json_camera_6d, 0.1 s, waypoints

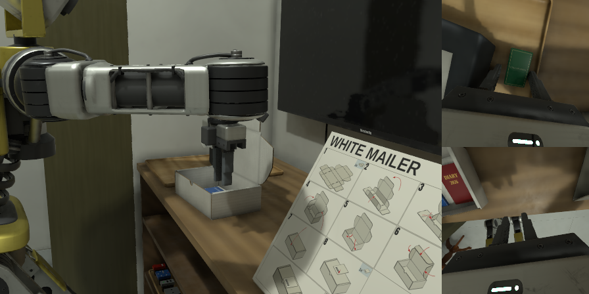R 4 66 951, -1 97 22, 47 20 -86, 26. L 56 73 1435, 30 90 30, 29 21 -93, 58. Base. Camera 414, 1 -97 -22
{"right": {"position": [0.004, 0.066, 0.951], "rotation": [0.882, -0.096, 0.461, 0.471, 0.202, -0.859], "gripper": 0.026}, "left": {"position": [0.056, 0.073, 1.435], "rotation": [0.906, -0.372, 0.200, 0.293, 0.214, -0.932], "gripper": 0.058}, "base": [0.000, 0.000, 0.000]}

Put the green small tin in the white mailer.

{"right": {"position": [0.004, 0.066, 0.951], "rotation": [0.885, -0.094, 0.456, 0.465, 0.204, -0.861], "gripper": 0.026}, "left": {"position": [0.056, 0.071, 1.435], "rotation": [0.906, -0.374, 0.200, 0.295, 0.215, -0.931], "gripper": 0.029}, "base": [-0.001, 0.000, -0.001]}
